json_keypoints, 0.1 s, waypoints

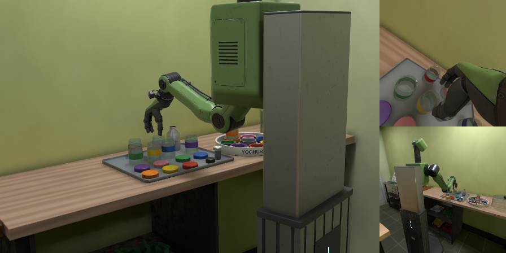R 661 -232 126, 0 0 -100, 98 -21 0, 57, tips 15 10 125, 24 82 125, 6 83 125, -10 40 66. Base. Camera -599 920 496, 67 -72 -21, -74 -68 -3
{"arm": {"points": [661.1, -231.8, 245.7, 623.6, -224.0, 125.6, 699.1, -240.6, 125.8], "thumb": [15.1, 10.2, 124.6], "index": [24.1, 82.3, 125.2], "middle": [6.2, 82.8, 125.4], "ring": [-10.1, 40.3, 66.0]}, "base": [0.0, 0.0, 0.000]}

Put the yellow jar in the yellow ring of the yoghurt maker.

{"arm": {"points": [662.2, -226.8, 245.0, 624.8, -218.9, 124.8, 701.1, -234.4, 125.3], "thumb": [15.1, 9.7, 124.5], "index": [24.1, 83.2, 125.2], "middle": [6.2, 83.7, 125.4], "ring": [-10.2, 40.3, 66.1]}}
